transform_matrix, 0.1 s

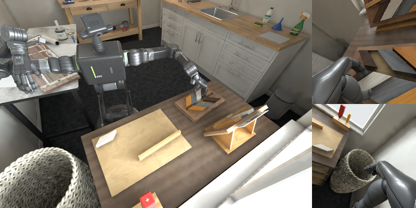R 326 -301 315, 0 0 -100, 100 0 0, 96, tips 15 -12 123, 21 106 124, 4 106 125, -13 107 122, -28 104 102. L 338 651 50, -2 2 -100, -38 -93 -1, 38, tips 15 -19 124, 24 -72 126, 6 -72 126, -10 -43 56, -22 -42 51. Base. Camera 1029 107 794, -65 20 -73, 26 96 3
right matrix: 0.000 1.000 -0.002 0.326 1.000 0.000 -0.002 -0.301 -0.002 -0.002 -1.000 0.315; gripper: 0.096; thumb: 0.015 -0.012 0.123; index: 0.021 0.106 0.124; middle: 0.004 0.106 0.125; ring: -0.013 0.107 0.122; little: -0.028 0.104 0.102
left matrix: 0.925 -0.379 -0.019 0.338 -0.379 -0.925 0.016 0.651 -0.023 -0.008 -1.000 0.050; gripper: 0.038; thumb: 0.015 -0.019 0.124; index: 0.024 -0.072 0.126; middle: 0.006 -0.072 0.126; ring: -0.010 -0.043 0.056; little: -0.022 -0.042 0.051
base: 0.000 0.000 0.000

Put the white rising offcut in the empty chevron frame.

right matrix: 0.000 1.000 -0.003 0.326 1.000 0.000 -0.002 -0.301 -0.002 -0.003 -1.000 0.315
left matrix: 0.913 -0.407 -0.017 0.346 -0.407 -0.913 0.024 0.634 -0.025 -0.015 -1.000 0.076; gripper: 0.054; thumb: 0.015 -0.011 0.124; index: 0.024 -0.081 0.126; middle: 0.006 -0.082 0.126; ring: -0.010 -0.042 0.060; little: -0.022 -0.041 0.054
